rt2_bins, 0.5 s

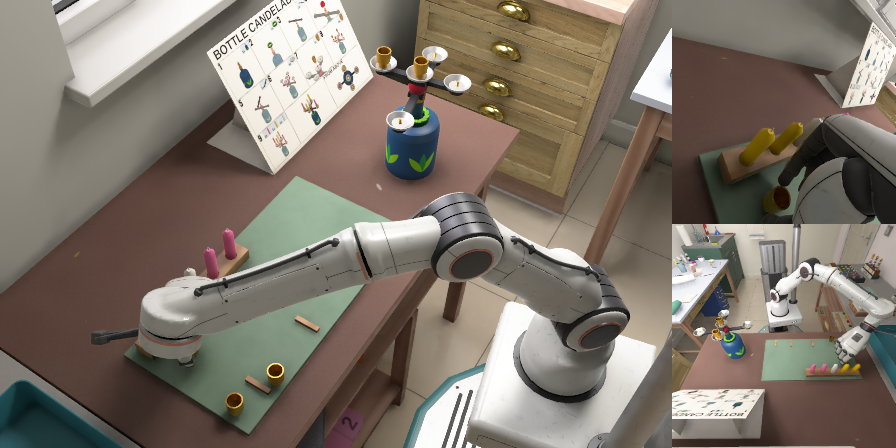R 678 271 822, 0 1 -100, 42 -91 -1, 22, tips 21 35 177, 22 97 178, 9 62 106, -14 57 94, -30 55 84. Camera 188 834 1934, 24 -62 -75, -93 -37 1

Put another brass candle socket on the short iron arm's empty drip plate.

0 128 129 128 128 128 128 235 128 135 128 128 122 128 128 128 128 128 128 128 128 128 128
